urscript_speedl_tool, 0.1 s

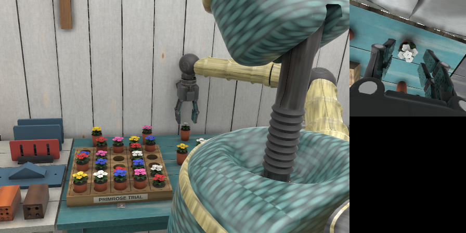R 74 523 1315, 0 100 1, 98 0 19, 56. Base. Camera 1475, 2 37 93, 100 -5 0

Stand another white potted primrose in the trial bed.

speedl(in_tool([0.005, 0.005, 0.132, 0.00, 0.00, 0.00]), a=5)
rq_move(127)
set_base([0.000, 0.000, 0.00])
